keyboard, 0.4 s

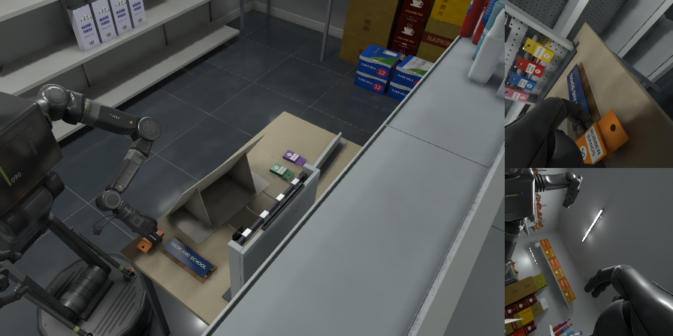R -510 785 444, 64 35 69, -19 -79 58, 63, tips 15 8 124, 24 86 125, 7 86 125, -10 40 66, -22 39 59. L -376 1245 854, 18 96 23, -85 3 53, 45, tips 15 -16 124, 24 -75 126, 7 -76 125, -10 -42 56, -22 -41 52. Base. Camera 1279, 0 71 70, 100 0 0

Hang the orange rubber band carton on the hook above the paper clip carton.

L> d24 r15 s5 k12 q4 l9 x14
